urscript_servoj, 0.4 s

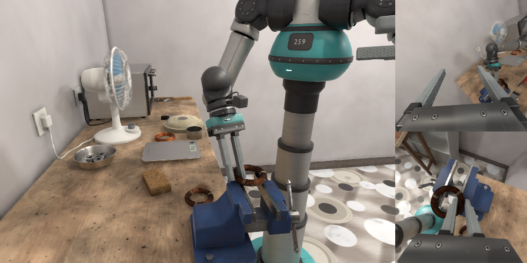R joints 18 16 -29 110 -143 88 -21, 395 -5 141, 24 44 -87, 87 -49 -1, 18. L joints 17 42 15 100 -60 81 -79, 413 207 433, 33 -94 -7, -87 -27 -42, 80. Torso joints 445. Camera 835 247 447, -72 -59 -37, -63 77 -2
servoj([0.3106, 0.2797, -0.5131, 1.9154, -2.4976, 1.5429, -0.3671]) # right
rq_move(198) # right
servoj([0.2923, 0.7414, 0.2697, 1.7475, -1.0453, 1.4081, -1.3767]) # left
rq_move(0) # left
set_torso([0.445])

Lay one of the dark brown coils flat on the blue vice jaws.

servoj([0.3115, 0.2809, -0.5113, 1.9132, -2.4950, 1.5424, -0.3689]) # right
rq_move(152) # right
